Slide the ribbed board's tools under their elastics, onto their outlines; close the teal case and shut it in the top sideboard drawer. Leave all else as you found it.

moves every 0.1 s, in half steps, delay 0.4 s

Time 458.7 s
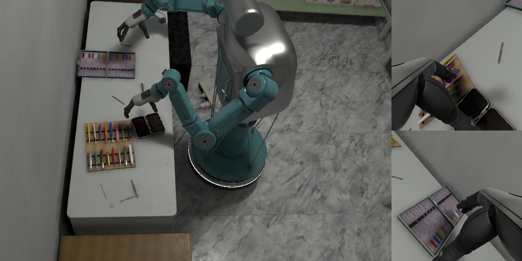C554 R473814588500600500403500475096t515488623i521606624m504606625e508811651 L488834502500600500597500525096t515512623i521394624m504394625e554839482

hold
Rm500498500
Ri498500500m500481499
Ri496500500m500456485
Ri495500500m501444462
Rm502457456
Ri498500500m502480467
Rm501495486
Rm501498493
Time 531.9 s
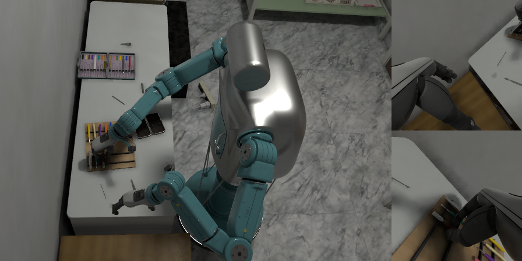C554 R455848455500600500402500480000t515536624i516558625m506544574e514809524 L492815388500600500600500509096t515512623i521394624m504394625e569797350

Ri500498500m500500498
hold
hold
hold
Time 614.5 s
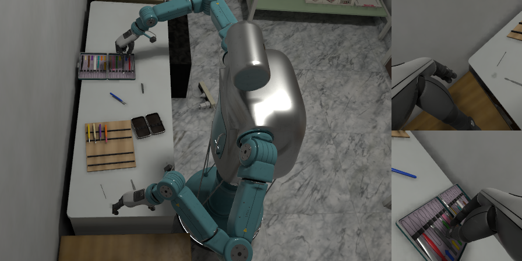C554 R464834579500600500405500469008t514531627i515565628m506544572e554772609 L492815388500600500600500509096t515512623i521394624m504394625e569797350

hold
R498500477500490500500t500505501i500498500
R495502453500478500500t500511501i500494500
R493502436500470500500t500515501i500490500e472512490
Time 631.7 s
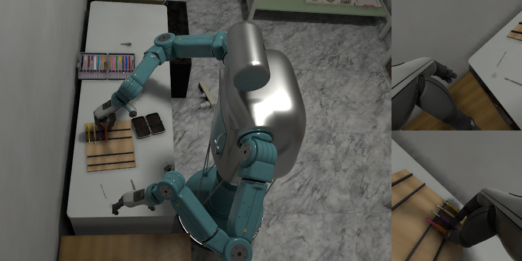C554 R454841485502599490402500482005t515533625i516561625m506544575e510797560 L492815388500600500600500509096t515512623i521394624m504394625e569797350

R509500498
R507500499
R501502499
R494504500
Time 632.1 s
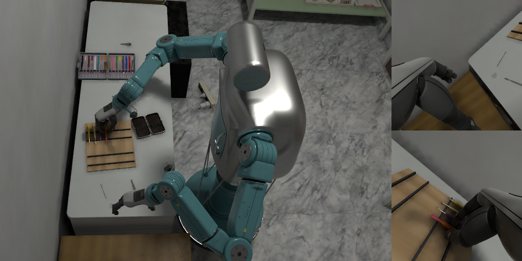C554 R455846484503599484402500482005t515533625i516561625m506544575e512800561 L492815388500600500600500509096t515512623i521394624m504394625e569797350

R493506501
R494508503
R499506501
R500504500
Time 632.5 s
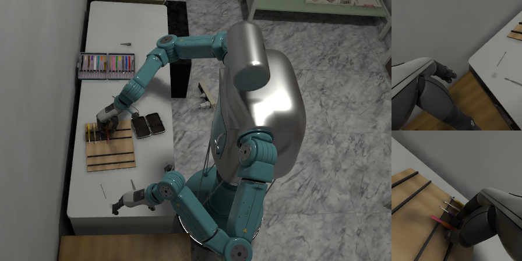C554 R456846483503599484402500482005t515533625i516561625m506544575e512800561 L492815388500600500600500509096t515512623i521394624m504394625e569797350

hold
hold
Rt500502500i500499500
Rt500506500i501495500
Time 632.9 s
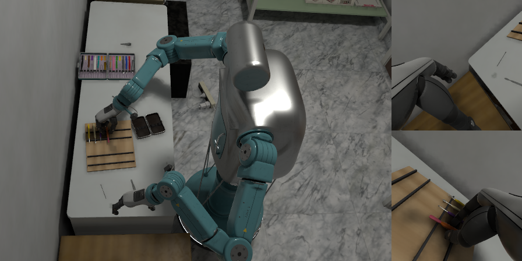C554 R455847484503599485402500482005t515533625i516561625m506544575e512800561 L492815388500600500600500509096t515512623i521394624m504394625e569797350

hold
Rt500506500i501495500
Rt500502499i500499499
Rt500502499i500498499m500500498
hold
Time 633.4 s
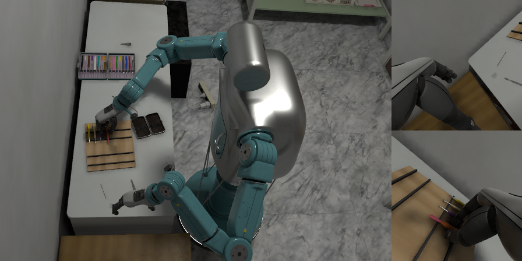C554 R455848484503599485402500482004t515534625i516560625m506544575e512801561 L492815388500600500600500509096t515512623i521394624m504394625e569797350

Rm500500497
hold
hold
R500482503
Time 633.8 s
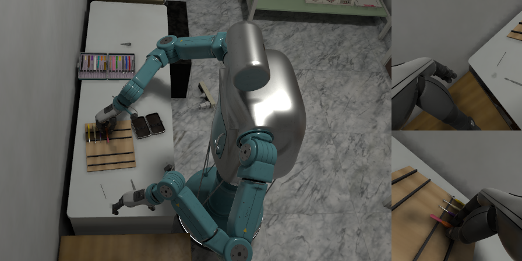C554 R455848484503599485402500482000t515537625i516558625m506544574e512801561 L492815388500600500600500509096t515512623i521394624m504394625e569797350

R498458507
R495456527504500502500e493470520
R491470552510502502500
R485486576514504501500
